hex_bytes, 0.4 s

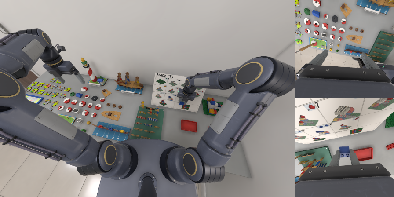R 264 639 404, 0 100 1, 95 0 -31, 31. L -428 408 397, 0 100 0, 100 0 -6, 110. Base. Camera 806, 0 83 56, 100 0 0

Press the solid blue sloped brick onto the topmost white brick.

8FFB277CB8037FDBB7FFF8008047FE800800800000800800800
